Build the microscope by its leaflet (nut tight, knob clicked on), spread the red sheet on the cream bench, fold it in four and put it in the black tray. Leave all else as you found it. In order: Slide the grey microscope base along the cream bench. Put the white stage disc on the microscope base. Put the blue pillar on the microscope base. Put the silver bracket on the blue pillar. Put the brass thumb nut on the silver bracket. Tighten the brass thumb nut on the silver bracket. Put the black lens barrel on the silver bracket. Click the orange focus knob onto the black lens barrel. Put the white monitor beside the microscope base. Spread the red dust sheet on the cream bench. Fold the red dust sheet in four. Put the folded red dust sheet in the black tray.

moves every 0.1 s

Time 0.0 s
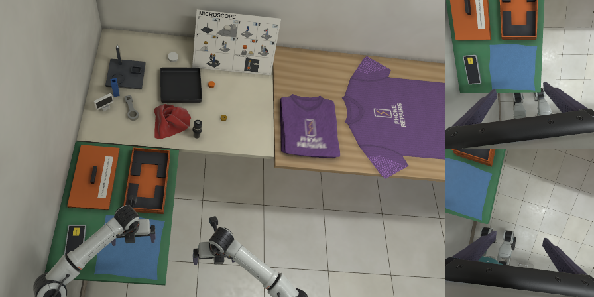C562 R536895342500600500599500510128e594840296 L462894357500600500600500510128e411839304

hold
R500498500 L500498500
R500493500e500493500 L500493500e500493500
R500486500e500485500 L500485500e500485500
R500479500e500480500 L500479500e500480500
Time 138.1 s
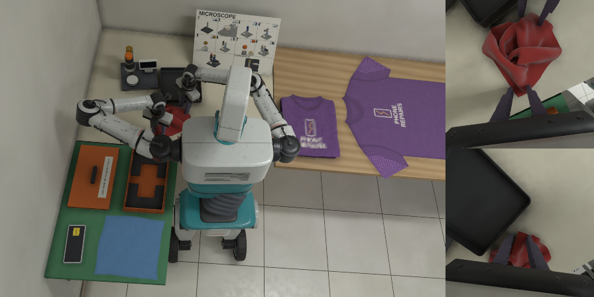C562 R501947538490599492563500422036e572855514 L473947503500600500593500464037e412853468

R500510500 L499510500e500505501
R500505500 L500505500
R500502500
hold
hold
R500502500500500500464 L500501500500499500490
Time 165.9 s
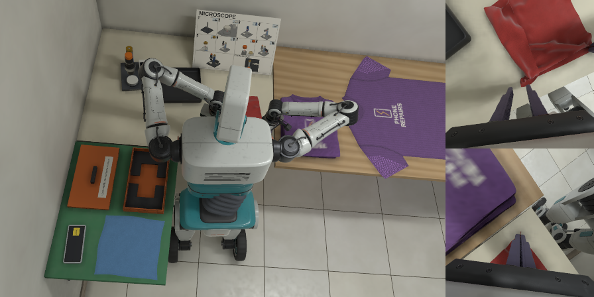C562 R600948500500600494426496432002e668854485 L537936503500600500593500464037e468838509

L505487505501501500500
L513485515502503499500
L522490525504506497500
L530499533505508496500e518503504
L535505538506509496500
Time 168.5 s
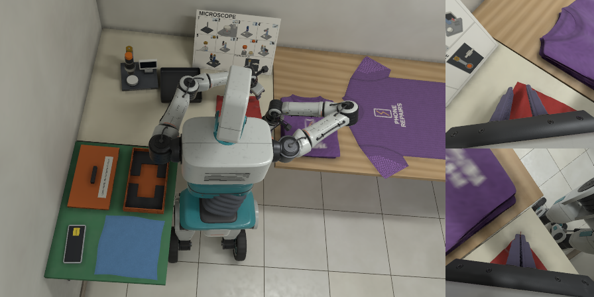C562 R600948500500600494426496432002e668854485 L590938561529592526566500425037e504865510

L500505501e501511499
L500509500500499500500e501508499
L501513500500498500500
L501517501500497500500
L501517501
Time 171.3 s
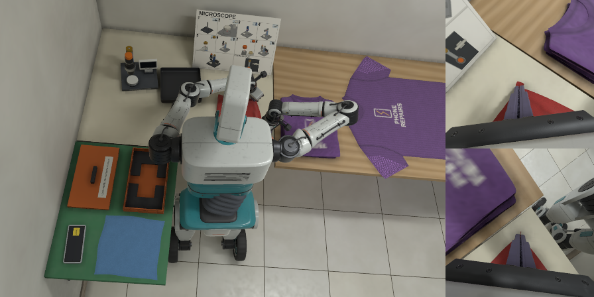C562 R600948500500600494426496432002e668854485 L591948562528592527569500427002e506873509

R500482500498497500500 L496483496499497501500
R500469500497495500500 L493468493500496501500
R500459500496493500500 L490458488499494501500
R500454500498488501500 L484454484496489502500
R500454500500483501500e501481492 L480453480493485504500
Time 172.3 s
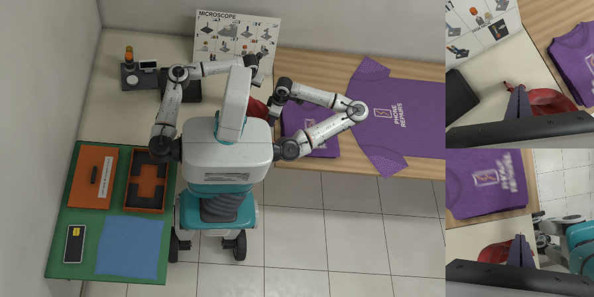C562 R601906500501600495468496405002e670840477 L573906543510598517593497463002e494846512

R500456500502480501500 L475455473489482504500
R500457501503479501500e498485495 L474456472488482505500
R500460501503478501500e498486495 L474459469489481505500e491474494
R500466500501476501500e497489498 L472465467493479503500e479471492
R500472500500474500500 L469471465496477501500e468475492
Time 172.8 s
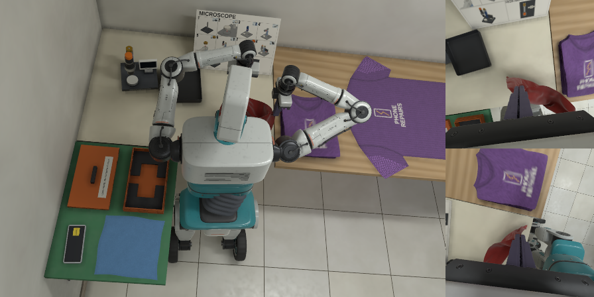C562 R601884500500600500509500400002e669834474 L559884527500600502600500498002e487832509

R500478501500472500500 L465477463498476500500e463481492
R500482501500470500500 L464481461498475500500e462484491
R500484500500471500500 L465483461498475500500
R500485500500474500500 L468484465498476501500
R500489500500480500500 L475489473498482501500
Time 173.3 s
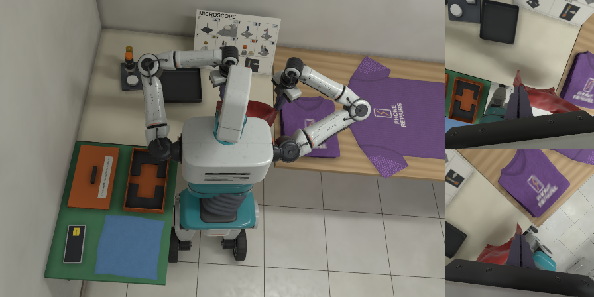C562 R601873500500600500558500419002e668832476 L541873508500600501591499542002e467823503

R501493500500487500500 L484492482499488501500
R501497500500494499500 L492496491499494500500
L498499497499498500500
hold
R501500500500500500500
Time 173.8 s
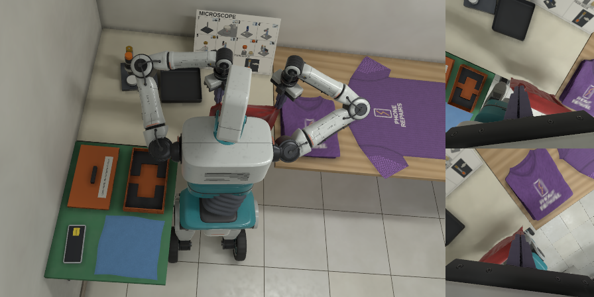C562 R601872500500600500568500426002e667831477 L537871503500600500585500552002e463821501

R500500500
R500500500 L499500500
hold
hold
hold
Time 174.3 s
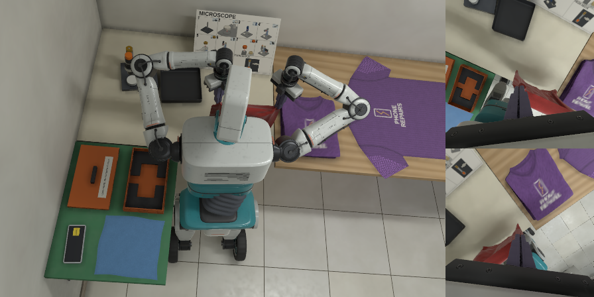C562 R601872500500600500568500426002e667831477 L536871503500600500585500552002e463821501

hold
hold
hold
hold
hold
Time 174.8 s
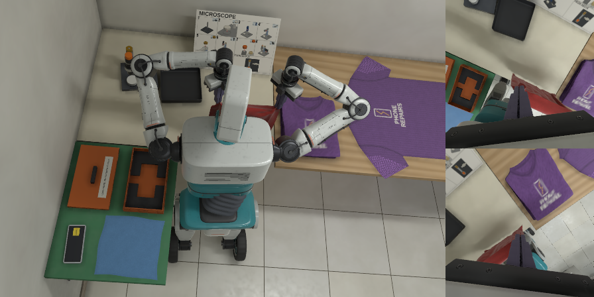C562 R601872500500600500568500426002e667831477 L536871503500600500585500552002e463821501

hold
hold
hold
hold
hold
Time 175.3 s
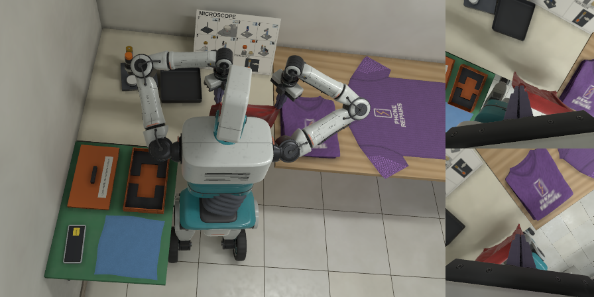C562 R601872500500600500568500426002e667831477 L536871503500600500585500552002e463821501

hold
hold
hold
hold
hold
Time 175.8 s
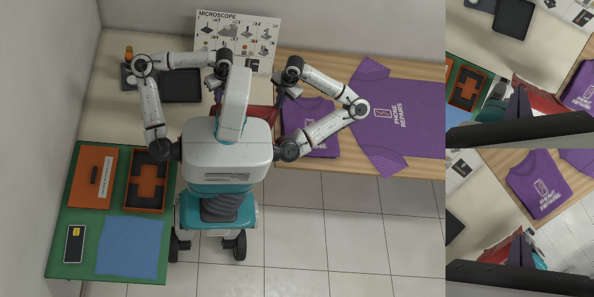C562 R601872500500600500568500426002e667831477 L536871503500600500585500552002e463821501

hold
hold
hold
hold
hold
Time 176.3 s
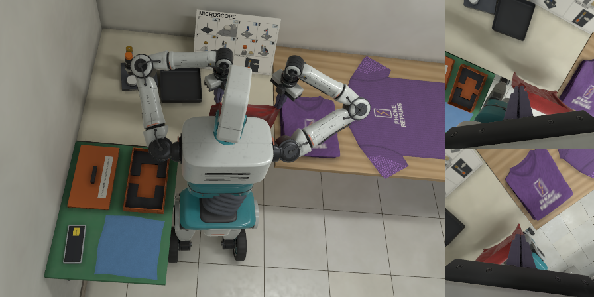C562 R601872500500600500568500426002e667831477 L536871503500600500585500552002e463821501

hold
hold
hold
hold
hold
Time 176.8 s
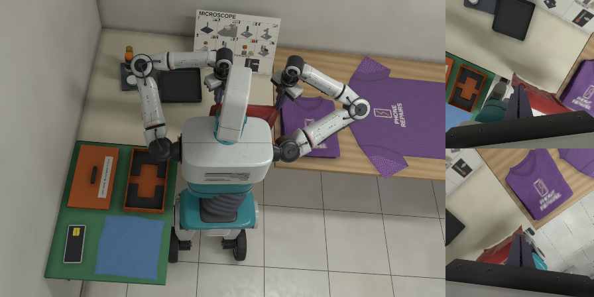C562 R601872500500600500568500426002e667831477 L536871503500600500585500552002e463821501

hold
R502503503 L499503503
R503508508 L497507507
R504514516 L497513516
R506518524 L496519525
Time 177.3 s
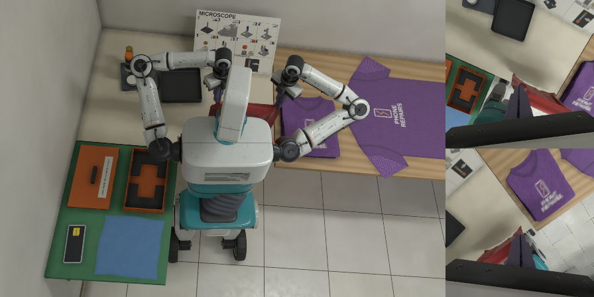C562 R601875503499600500568500426002e668833478 L536874506501600500585499552002e462824502

R506522532 L497523533
R505526537e497507510 L498526538
R505530537e495506511 L498530538
R505533536 L498533536e505515507
R505536534 L498536535
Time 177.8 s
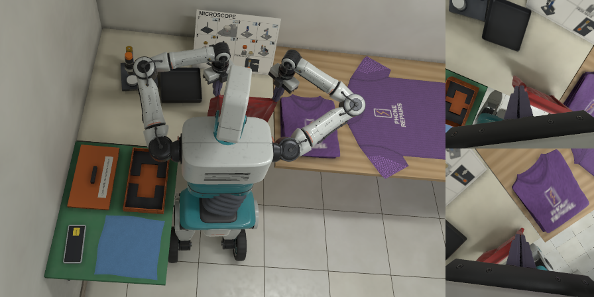C562 R602889522499600499568500426002e666838483 L536889525501600499585499552002e464833507

R505538533 L498538534
R504539532 L498539533
R504538532 L498538533
R505538532 L498538533
R505538532 L498538533
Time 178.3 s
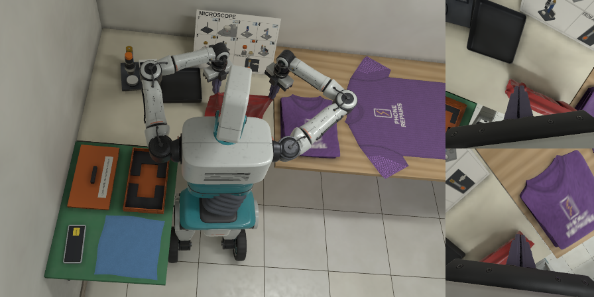C562 R603909539499600499568500426002e662845492 L537909542501600499585500552002e468845511

R505538532e488509516 L497538533
R505537532 L497537533
R505534530 L497534531503500501500
R505531528 L497531530504500501500
R505528527 L497527528505500500500
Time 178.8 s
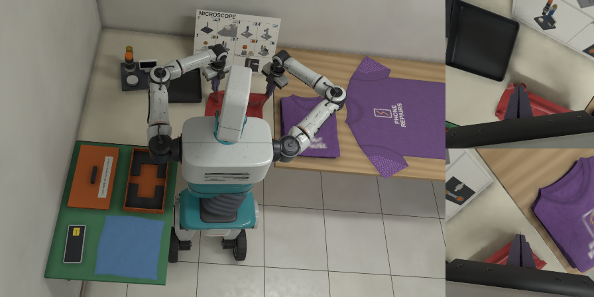C562 R603928556499600499568500427002e654851501 L538928558502600501585498552002e476855513

R505525526 L497525526506500499500
R505524525 L497524526506500499500
R505523524 L497523526506500500500
R506523523 L497522524506500500500
R505521521 L497521522506500499500
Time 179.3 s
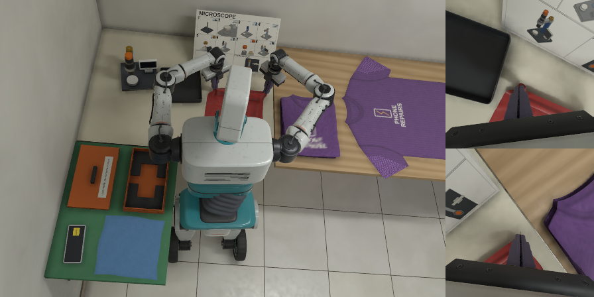C562 R604941569498600499568500427002e645858508 L538941571505599510585490552002e481863514

R505519518 L496519519506500499500
R505516515 L496516516506500499500
R505512511 L496511512505499500500
R505508507 L496508509504499500500
R505504503 L496504505
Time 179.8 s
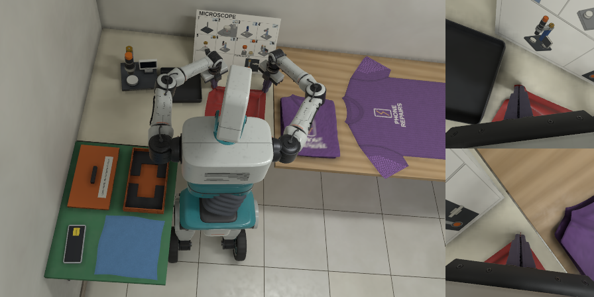C562 R604948576499600500568501427002e639862511 L539948578509598519584483551002e481867513

hold
hold
hold
hold
R504500500500499498526 L496500502500500502526
L496500502500499502500
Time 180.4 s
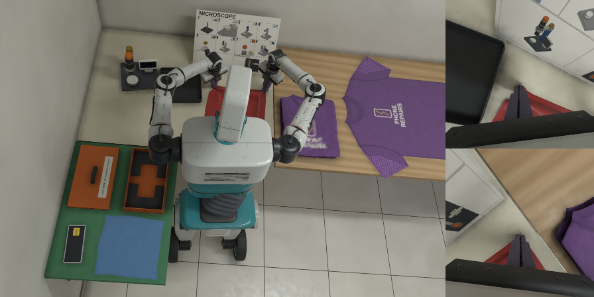C562 R604948576499600500568501427002e639862511 L539948579509598519584483551002e481867513

hold
R505500500500501499500 L495499501501500501500
R500494500 L499494499
R499487500 L500489498500501500500
R500479500 L500480498
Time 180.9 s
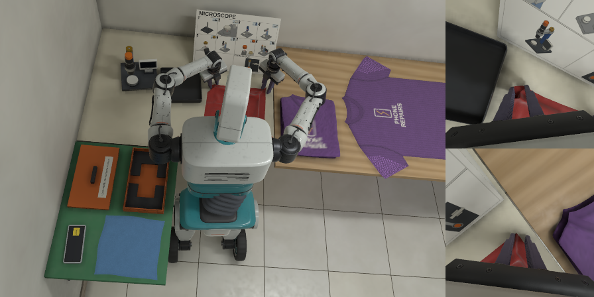C562 R605946576500600500568500427028e640861511 L537946578508598519585483551028e480866513

R500475501 L499476497
R500478500 L499478498
R499484500 L500484498
R500492500 L500491499
hold
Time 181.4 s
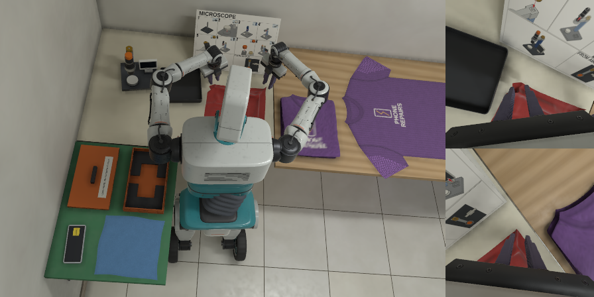C562 R605936576500600500568500427028e641857510 L537936577508598519585483550028e477861513

hold
hold
R498501493500505500508 L499501494499494501508
R497503485500511500500e509495495 L497503486497486501500
R496505474500519500500 L496505476495476501500
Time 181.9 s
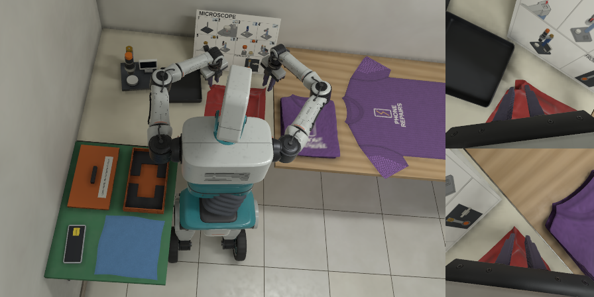C562 R605937572500600500559500419028e643856509 L536937573504598517576486563036e477860513

R494507465500527500500 L494507468493468501500
R492508459500531500500 L494507462492463500500
R492507456499533500500 L494507459491461499500
R492507457499531500500 L494508460492464498500e485499498
R493508460499526500500 L495508463493469497500
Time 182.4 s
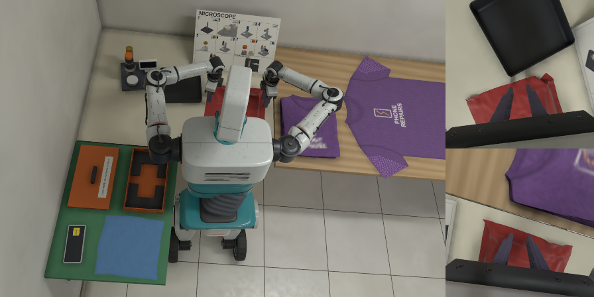C562 R600941549500600500507500400036e654854501 L533941553499600504521496598036e471860513

R494509469499517501500 L496508472495479498500
R496508480499509501500 L498508481497489499500
R498505490 L499505491
hold
hold
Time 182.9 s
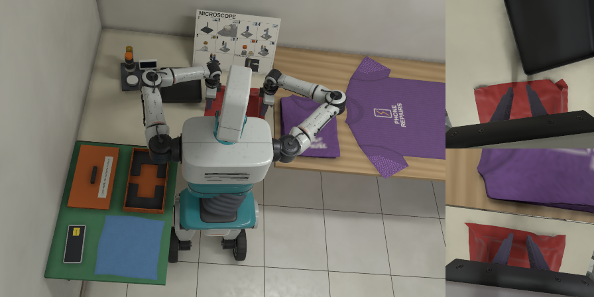C562 R599943541500600500494500400036e657855498 L532943546500600500506500600036e466861512

L501500500
hold
hold
R500504500 L500504500
R500508500 L500508500
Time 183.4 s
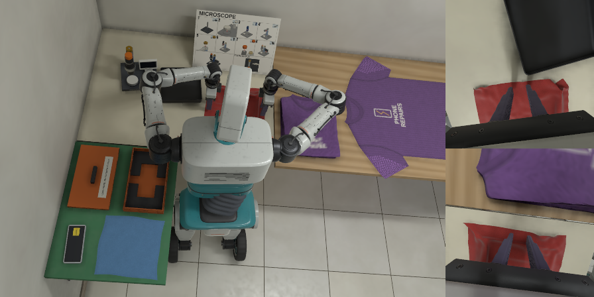C562 R599945541500600499495499400036e657856498 L532945546500600500506500600036e467861512

R501512500 L500512500
R500513500 L500513500
R500510500 L500510500
R500506500 L500506500
L500503500
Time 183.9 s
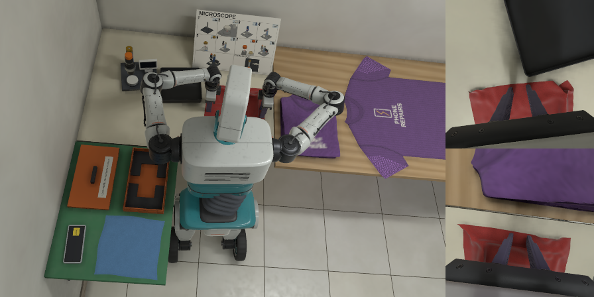C562 R599949541500600500495500400036e657858499 L532949546500600500506500600036e467864512

R500503500
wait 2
R501503500500500500490 L500502500500499500490
R501503500500499500490 L500502500500499500490
R500503500500499500490 L500502500499499500490
R500503500499499500490 L500502500499498500500
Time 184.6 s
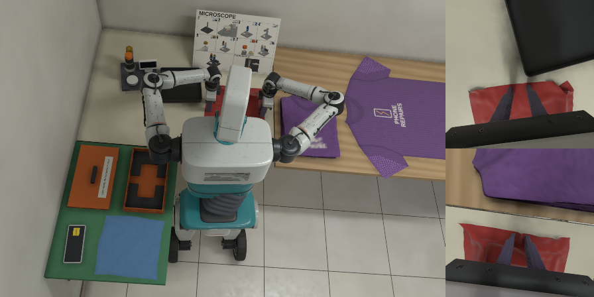C562 R599949542500600500495500400026e657858499 L532949546500600500505500600028e468864512

R500503500499499500490 L500502500500499500490
R500503500500500500490 L499502500500501500490
R501503499500501500490 L499502500500501500490
R501503499499502500492 L500502500500501500490
R501503500499501500493 L500502500500501500492
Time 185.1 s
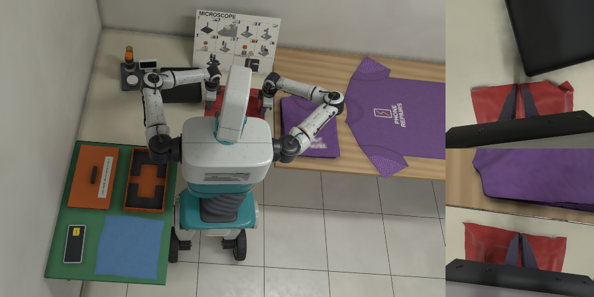C562 R599949542500600500495500400008e656858499 L532949546500600500505500600016e467864512

L500502500500501500492
R501503499500500500500 L499502500500500500495
hold
hold
hold
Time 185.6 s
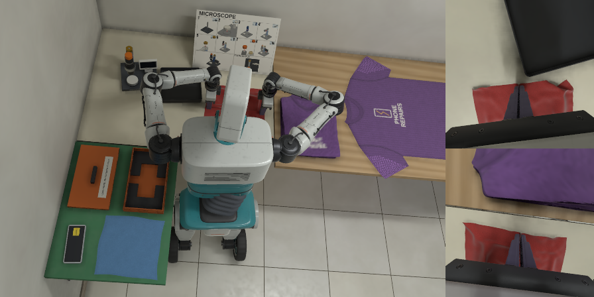C562 R599949542500600500495500400004e656858499 L532949546500600500506500600002e467864512

R501497499 L499496500
R501489499 L499488500
R500476501500500500495e501486498 L500476501
R500467502 L500466502
R501460506 L500460506
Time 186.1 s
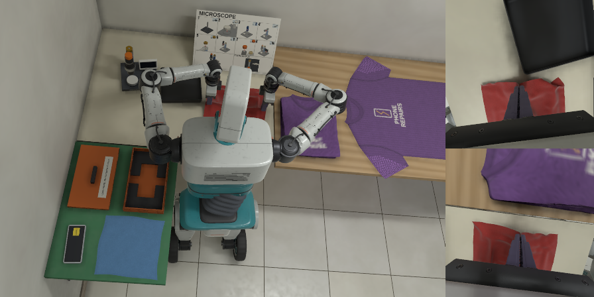C562 R599938542500600500495500400003e657853498 L532938546500600501505499600002e466860512

R501456511 L500456511
R503454517 L500454516
R503453521 L500452521
R503454525 L500454525
R503459525 L500459525
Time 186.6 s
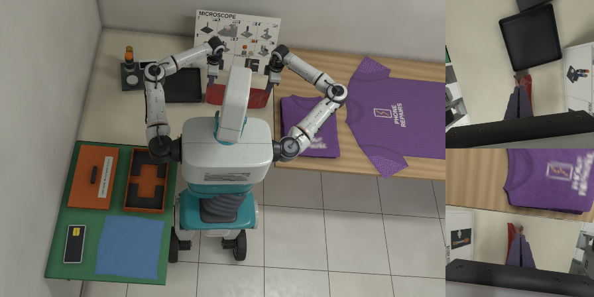C562 R601913553500600500495500400002e654845499 L532912557500600500505500600002e471848512

R501473517 L500473518
L500490506
R500509491e506500495 L499509490
R499523477e513504490 L498523478
R498530470 L498530471
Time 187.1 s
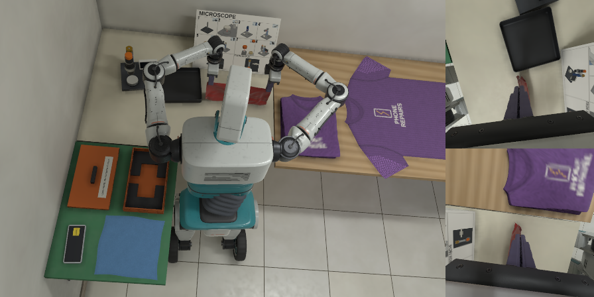C562 R600914549500600500495500400002e654843499 L532914554500600501506499600002e470847512

R498532468 L499532468
R498532468 L498532468
R498531468 L498532468e487509498
R498531468 L498532468499500500500e489509498
R498531468 L498531468
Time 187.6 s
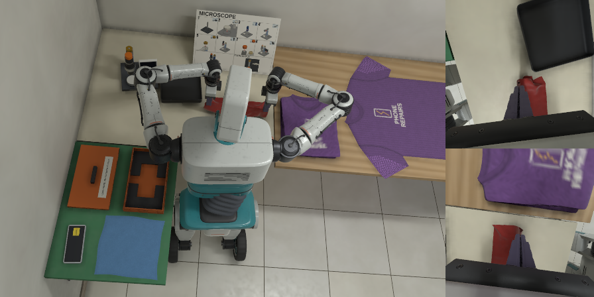C562 R600931532500600500495500400002e661850493 L531932536500600500505500600002e462853511

R499530469 L498530469
R498528471 L498528471
R498524473 L499524474
R499519477 L499519477
R499515480 L499515480
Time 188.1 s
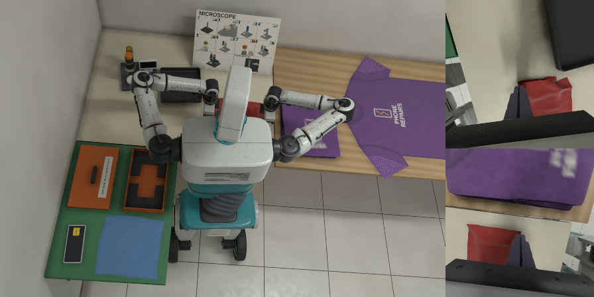C562 R599945518500600500494500400002e665856489 L530945522500600500506500600002e458859510

R499512483 L499512483
R499508488 L499508488
R500506492 L499505492
hold
L500501499
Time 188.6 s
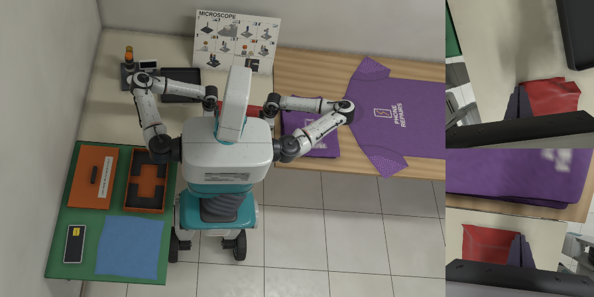C562 R598948513500600500495500400002e666858488 L530948517500600500505500600002e457861509

R500500500
hold
R500500500500500500526 L500501500500500500526
hold
R500500500500499500500 L500500500500499500500
hold
R500499500500501500500 L500499500500501500500
R500492500 L500492500
R500484500e502491497 L500484500
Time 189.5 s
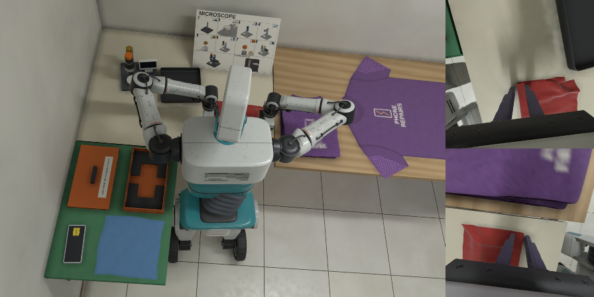C562 R598947513500600500494500400028e666857488 L530947517500600500506500600028e457861509

R500480500e502488497 L500480500
R500481500 L500481500
R500489500 L500488500
R500497500
hold
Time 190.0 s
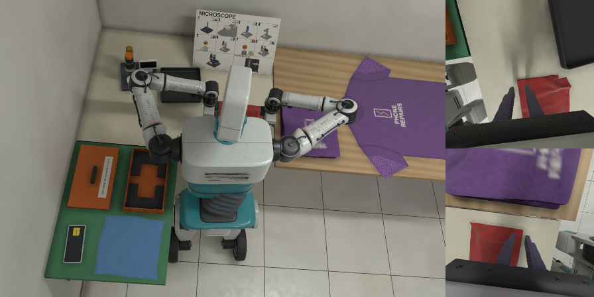C562 R599939513500600500494500400028e667854487 L529939517500600500506500600028e456857509

hold
R499500500500506499522 L501500501500494499522
R499500501499514498500 L502500501500486498500
R499500502499523497500 L503501501501476497500
R499500501498532496500 L504501500501468496500
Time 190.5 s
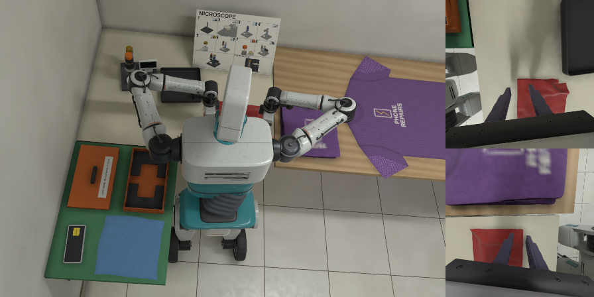C562 R598939513503600499474500403044e665854489 L530939517502600501485500599050e455858509

R499501501498538495500 L504500500502463495500
R498500501497540495500e490497512 L504500501503461495500
R497500501496541496500 L504500502503460495500
R497500502496541496500 L503500502503460495500e499500500
R497500501496541497500 L502500502504460496500
